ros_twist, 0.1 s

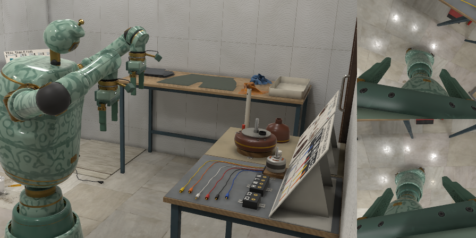R 372 -175 1075, 0 0 -100, 0 -100 0, 110. L 389 133 1128, 0 0 -100, 0 -100 0, 110. Base. Camera 839 -1519 1519, -16 94 -29, 98 17 3

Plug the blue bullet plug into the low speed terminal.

right_twist: {linear: {x: 0.000, y: 0.000, z: 0.000}, angular: {x: 0.00, y: 0.00, z: 0.00}}
right_gripper: {position: 0.110}
left_twist: {linear: {x: -0.009, y: 0.003, z: 0.003}, angular: {x: 0.00, y: 0.00, z: 0.00}}
left_gripper: {position: 0.110}
cmd_vel: {linear: {x: 0.041, y: -0.030}, angular: {z: 0.00}}
